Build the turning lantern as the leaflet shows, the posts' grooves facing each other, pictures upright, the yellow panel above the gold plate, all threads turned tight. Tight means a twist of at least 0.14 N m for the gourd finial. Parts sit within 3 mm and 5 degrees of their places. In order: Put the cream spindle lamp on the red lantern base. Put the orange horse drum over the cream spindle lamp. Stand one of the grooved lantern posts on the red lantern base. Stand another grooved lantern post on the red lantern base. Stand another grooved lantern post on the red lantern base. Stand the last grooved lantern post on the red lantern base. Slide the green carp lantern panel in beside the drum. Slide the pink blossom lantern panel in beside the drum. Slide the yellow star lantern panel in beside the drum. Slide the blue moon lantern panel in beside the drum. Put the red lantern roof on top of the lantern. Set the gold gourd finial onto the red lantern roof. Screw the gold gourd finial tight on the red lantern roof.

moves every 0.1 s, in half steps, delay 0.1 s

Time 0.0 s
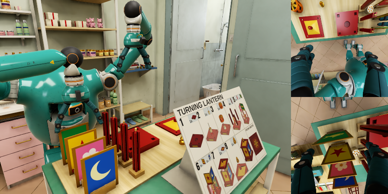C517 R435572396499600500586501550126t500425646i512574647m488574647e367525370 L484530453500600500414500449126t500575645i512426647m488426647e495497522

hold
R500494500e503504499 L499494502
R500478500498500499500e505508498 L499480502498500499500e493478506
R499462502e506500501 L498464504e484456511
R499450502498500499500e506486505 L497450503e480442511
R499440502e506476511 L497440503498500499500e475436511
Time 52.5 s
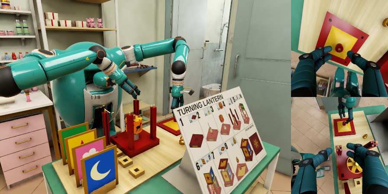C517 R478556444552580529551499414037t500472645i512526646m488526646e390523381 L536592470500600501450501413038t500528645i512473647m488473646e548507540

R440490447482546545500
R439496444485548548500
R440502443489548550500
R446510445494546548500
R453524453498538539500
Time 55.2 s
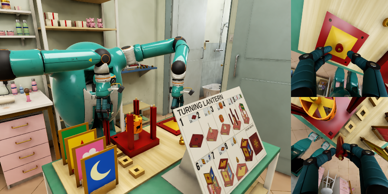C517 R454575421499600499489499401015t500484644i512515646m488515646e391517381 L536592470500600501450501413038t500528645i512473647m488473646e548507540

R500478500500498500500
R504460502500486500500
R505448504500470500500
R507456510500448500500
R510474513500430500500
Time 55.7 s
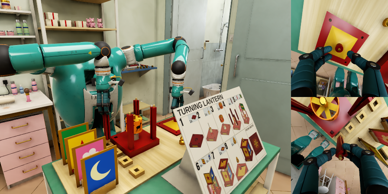C517 R454566421500600499505499400014t500484644i512515646m488515646e392512382 L536592470500600501450501413038t500528645i512473647m488473646e548507540

R511488514500420500500e518498504
R511496514500414500500e518500504
R511500514500412500500
R511500514500414500500
R511500514500418500500
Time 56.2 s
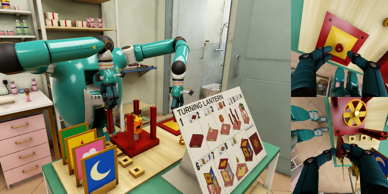C517 R457564425500600500573500432014t500484644i512515646m488515646e397514383 L536592470500600501450501413038t500528645i512473647m488473646e548507540

R511500514500420500500
R508502510500434500500
R506504507500450500500
R505508504500470500500
R503512503500486500500
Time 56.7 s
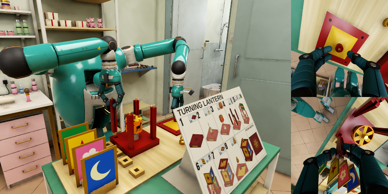C517 R460564428500600500599500486014t500484644i512515646m488515646e401516384 L536592470500600501450501413038t500528645i512473647m488473646e548507540

hold
R500502500500498500500
hold
hold
hold
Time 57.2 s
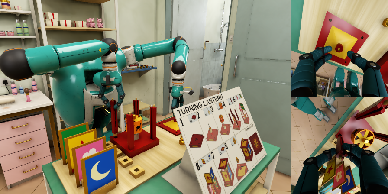C517 R460566428500600500599500490014t500484644i512515646m488515646e401517384 L536592470500600501450501413038t500528645i512473647m488473646e548507540

R499502502501502498500
R499506506499504497500
R499508508498504499500
R499506506500504500500
R500506504
R501510503500502500500
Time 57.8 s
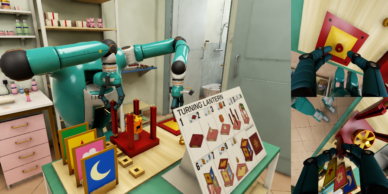C517 R460567430501600500599499487014t500484644i512515646m488515646e402518384 L536592470500600501450501413038t500528645i512473647m488473646e548507540

R499510502
R499510502
R500510500
R500510500
R500510500
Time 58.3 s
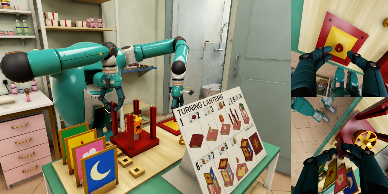C517 R460570430501600500599499486014t500484644i512515646m488515646e402519384 L536592470500600501450501413038t500528645i512473647m488473646e548507540

R500510500
R500510500
R500508500
hold
R500504500
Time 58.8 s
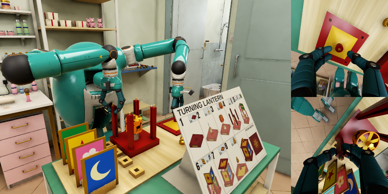C517 R460572430501600500599499486014t500484644i512515646m488515646e402521384 L536592470500600501450501413038t500528645i512473647m488473646e548507540

hold
R500500500
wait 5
Rt500509497i500493498m500492498
R500502500t500504499i500497499m500497499
Rt500499500i500501500m500501500
Rt500498500i500502500m500502500
Rt500497500i500503500m500503500
Rt500496500i500504500m500504500
Rt500493500i500508500m500508500
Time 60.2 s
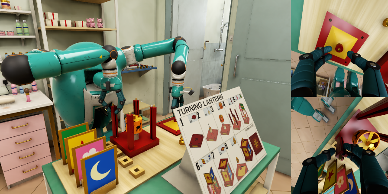C517 R460572430501600500599499486021t500480645i512518646m488518646e402521384 L536592470500600501450501413038t500528645i512473647m488473646e548507540

hold
hold
R500492500t500498501
R500480500
R500458500
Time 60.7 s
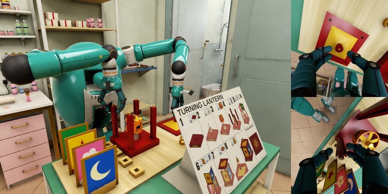C517 R460570430501600500599499486034t500474645i512524646m488525646e402520384 L536592470500600501450501413038t500528645i512473647m488473646e548507540

R498442499500502500500t500504500i500497500m500497500
R493444492500506500500t500505500i500496501m500496501
R484458482500512500500t500505500
R465474465500526500500t500504500i500496500m500496500
R448488446502540501500t500503499i500498499m500498499
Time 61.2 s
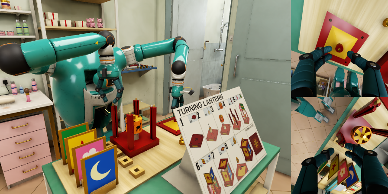C517 R456558426501600499597499476025t500479646i512521647m488521647e396513383 L536592470500600501450501413038t500528645i512473647m488473646e548507540

R435500434502550501500t500507498i500495498m500494498
R429506429501554503500t500502500i500499500m500498500
R429520429499554502500t500504499i500497499m500496499
R434536433499550502500t500497501i500500501m500500501
R448544446501542503500
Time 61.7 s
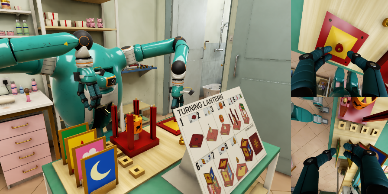C517 R437562408500600500575500433017t500484645i512517646m488517646e368513381 L536592470500600501450501413038t500528645i512473647m488473646e548507540

R461544460500530500500m500501501
R476532476500518500500
R490516489499508502500
R498506495
hold
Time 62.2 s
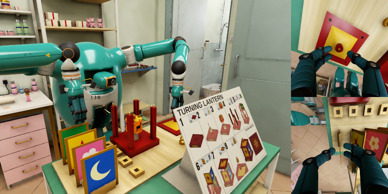C517 R431569402499600500563501422020t500481645i512518646m488518647e360515382 L536592470500600501450501413038t500528645i512473647m488473646e548507540

R500500500
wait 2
R500504500
R500512500
R500526500
R499536502500502500500t500504500i500496500m500496500e498510499
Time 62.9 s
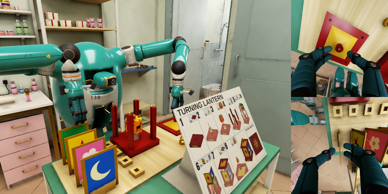C517 R431571402499600500563500422020t500481645i512518646m488518647e360517382 L536592470500600501450501413038t500528645i512473647m488473646e548507540

R502538501i500495500m500495500
R500532500t500505500m500495500
R500524500t500505500i500495500m500495500
R500512500t500504500i500495500m500495500
Rt500505500i500495500m500495500
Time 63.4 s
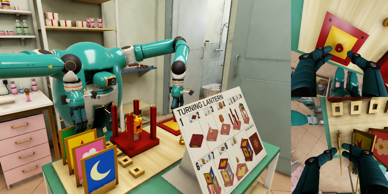C517 R431579402499600500563501422009t500487645i512512647m488512647e360519382 L536592470500600501450501413038t500528645i512473647m488473646e548507540

Rt500505500i500495500m500494500
Ri500495500m500494500
Rt500501500i500497500m500498500
Rt500507496i500495497m500494496
Rt500515492i500490495m500489494
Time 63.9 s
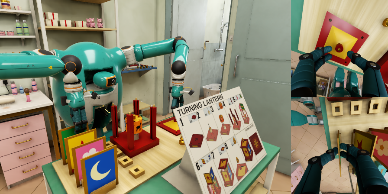C517 R431579402499600500563500422001t500490646i512507647m488508648e360519382 L536592470500600501450501413038t500528645i512473647m488473646e548507540

Rt500521488i500485492m500484491
R500494500i500486493m500485493
R500482500t500519490
R502456501i500486493m500485493
R505430502
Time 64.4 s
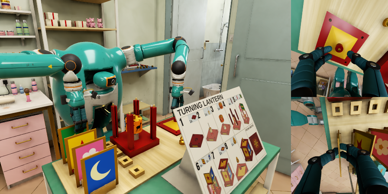C517 R431577402499600500563500422000t500492644i512507646m488507646e360517382 L536592470500600501450501413038t500528645i512473647m488473646e548507540

R525410507
R547398512498500499500
R572394519
R590396525499500497500e604452503
R600400527497500497500e606432517
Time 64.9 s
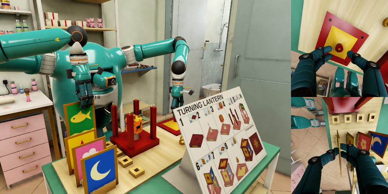C517 R444550405500600499563499422000t500492644i512507646m488507646e378506382 L536592470500600501450501413038t500528645i512473647m488473646e548508540

R600408527e597414533
R601420528497500497500e596424541
R601444528497500497500e594454540
R600468525497500497500e594476540
R599486524497500497500
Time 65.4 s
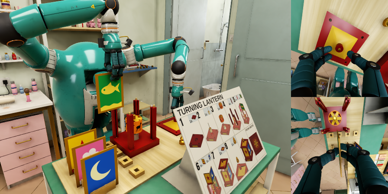C517 R471530412502600497563496422000t500492644i512507646m488507646e405491392 L536592470500600501450501413038t500528645i512473647m488473646e548507540

R590496525497500497500
R578500522497500497500
R554502516497500497500
R533504508
R514508502
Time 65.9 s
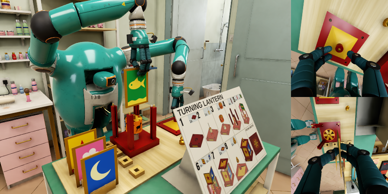C517 R492529417503600495562494422000t500492644i512507646m488507646e421490401 L536592470500600501450501413038t500528645i512473647m488473646e548507540

R504512500
hold
R500502500
hold
hold
R502502501
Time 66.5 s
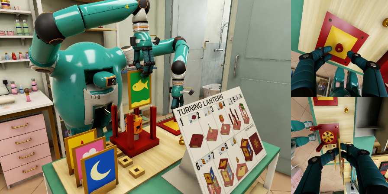C517 R493531418504600494562493422000t500492644i512507646m488507646e422491401 L536592470500600501450501413038t500528645i512473647m488473646e548507540

R504506502
R505508504
R505510504
R505510502497500501500
R505510502
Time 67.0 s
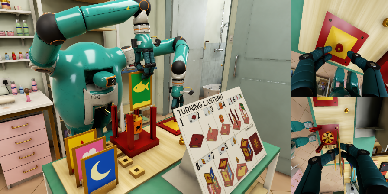C517 R494533418504600494562493422000t500492644i512507646m488507646e423492401 L536592470500600501450501413038t500528645i512473647m488473646e548507540

R503510503
R502512501
R500512500
R500510500
R500510500
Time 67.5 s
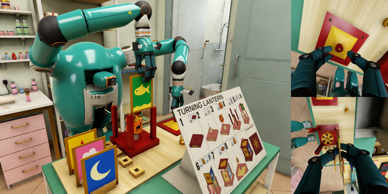C517 R495536419504600493562492422000t500492644i512507646m488507646e423494401 L536592470500600501450501413038t500528645i512473647m488473646e548507540

R500510500
R500508500
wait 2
R500500500
hold
R500504500
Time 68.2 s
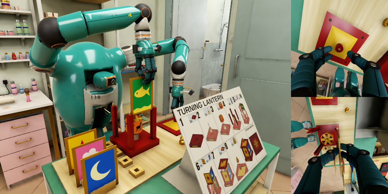C517 R495537419504600493562492422000t500492644i512507646m488507646e423494400 L536592470500600501450501413038t500528645i512473647m488473646e548507540

R500508500
R500522500
R500540500e497514492
R500556500e497522488
R500564500e498530486
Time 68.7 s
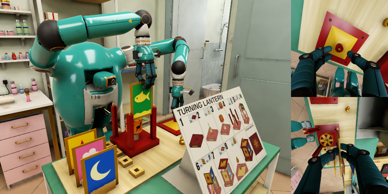C517 R495546419504600493562492422000t500492644i512507646m488507646e423498399 L536592470500600501450501413038t500528645i512473647m488473646e548507540

R501572498e499536487
R500570500e500534491
R500570500e500536491
R500568500e501536492
R500562500e501532492
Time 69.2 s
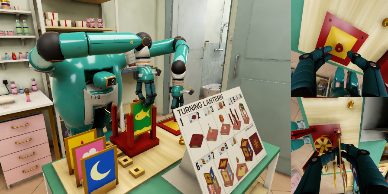C517 R495565419503600493562493422000t500492644i512507646m488507646e423508396 L536592470500600501450501413038t500528645i512473647m488473646e548507540

R500548500
R500532500
R500518500
hold
hold
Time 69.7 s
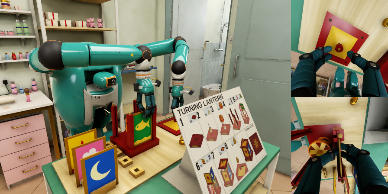C517 R495573418504600493562492422000t500492644i512507646m488507646e423512395 L536592470500600501450501413038t500528645i512473647m488473646e548507540

hold
R500502500t500509496i500492497m500492497
R500504500t500499500i500499500m500499500
Rt500498500i500502500m500501500
Rt500497500i500503500m500503500
Rt500497500i500504500m500504500
Rt500494500i500507500m500508500
hold
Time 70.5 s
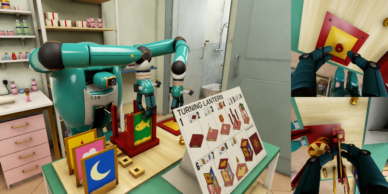C517 R495573418504600493562492422005t500488645i512510646m488510647e423512395 L536592470500600501450501413038t500528645i512473647m488473646e548508540

Rm500505500
R500498500
R500492500
R500480500t500499501
R498458499i500501500
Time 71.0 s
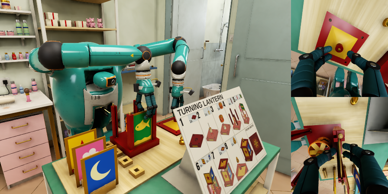C517 R495572419504600493562492422015t500484645i512515646m488516647e423511395 L536592470500600501450501413038t500528645i512473647m488473646e548508540

R494440493t500497500i500503500m500502500
R481438478502500501500t500498500
R463452459
R447470441504500502500e441484471
R435488429e428492465
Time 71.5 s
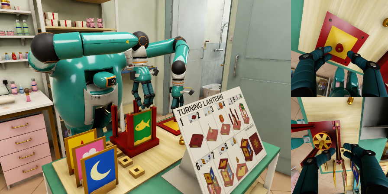C517 R489559413503600494562493422020t500481645i512518646m488518647e415505391 L536592470500600501450501413038t500528645i512473647m488473646e548507540

R428496422503500503500e422500465
R428502422505500504500e424508468
R429500420e422504474
R430504422503498503500e423504481
R429516424
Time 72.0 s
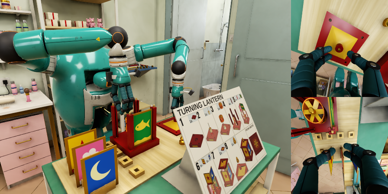C517 R470558392501600497563497422020t500481645i512518646m488518647e393506383 L536592470500600501450501413038t500528645i512473647m488473646e548508540

R433530429503500503500
R445546438
R459546451
R474534471502500501500
R486520487
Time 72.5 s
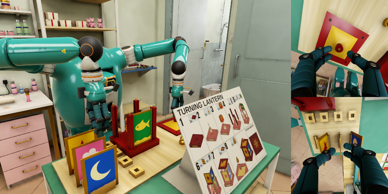C517 R454567375500600500563500422020t500481645i512518646m488518647e380511381 L536592470500600501450501413038t500528645i512473647m488473646e548507540

hold
hold
hold
R500504500
R500512500
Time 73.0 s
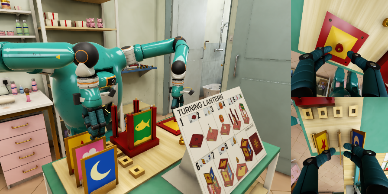C517 R453569375499600501563501422020t500481645i512518646m488518647e380512381 L536592470500600501450501413038t500528645i512473647m488473646e548507540

R500526500497500501500
R501538498t500504500i500497500m500496500
R500540500500500500500t500505500i500496500m500495500
R500534500i500496500m500495500
R500522500t500505500i500496500m500495500
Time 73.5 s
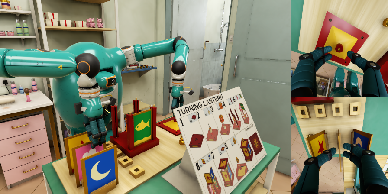C517 R453578375499600500563500422013t500485645i512515646m488514647e380516380 L536592470500600501450501413038t500528645i512473647m488473646e548507540

R500512500t500505500i500496500m500495500
Rt500505500i500496500m500495500
Rt500505500i500496500m500495500
Rt500505500i500496500m500495500
Rt500499500i500496500m500499500
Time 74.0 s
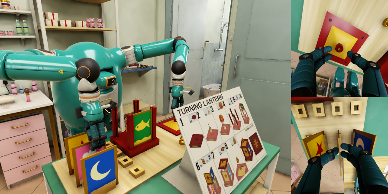C517 R453579375499600500563500422001t500491646i512510646m488509647e380516380 L536592470500600501450501413038t500528645i512473647m488473646e548507540

Rt500499500i500495500
Rt500502499i500499500m500497499
Rt500512496i500496498m500492497
R500494500t500519491i500490495m500486494
R500480500t500523487i500485492m500482491
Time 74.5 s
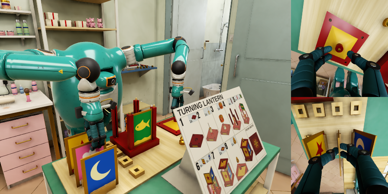C517 R453579375499600500563500422000t500493646i512508647m488508647e380516380 L536592470500600501450501413038t500528645i512473647m488473646e548507540

R500450500t500521488e498470504
R500424500m500481491
R501404503500502500500t500520489
R505396509500506500500
R517388525500518500500
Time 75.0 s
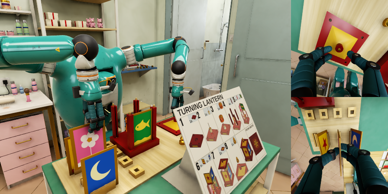C517 R454558375500600500561500421000t500493645i512508646m488507647e380507382 L536592470500600501450501413038t500528645i512473647m488473646e548507540

R532392547500534500500
R548396570498550499500e554440522
R558406585497560501500e565434531
R561430589497566501500e570446534
R562452591496568498500
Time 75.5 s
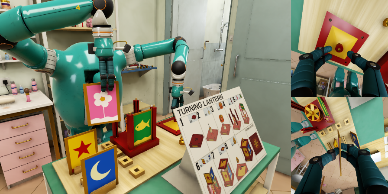C517 R467532394500600497519498402000t500493645i512508646m488507647e395491388 L536592470500600501450501413038t500528645i512473647m488473646e548507540

R560478591498568499500
R562490591498568499500
R562498591497568501500
R562500591497568501500
R560500591497566501500e571476561
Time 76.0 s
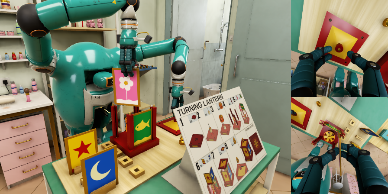C517 R484529418496600495457494410000t500493645i512508646m488507647e416485400 L536592470500600501450501413038t500528645i512473647m488473646e548508540

R556502584497562501500e565476564
R547502571497552501500e550472564
R536504551498540499500e536478551
R523506532498526499500e521490531
R510514513500512500500e511502509
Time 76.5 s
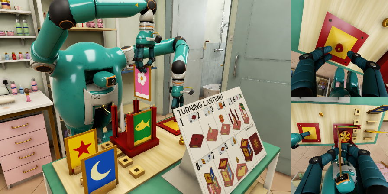C517 R495530435493600494424491436000t500493645i512508646m488507647e429479415 L536592470500600501450501413038t500528645i512473647m488473646e548507540

R503508503
hold
hold
hold
R500502500
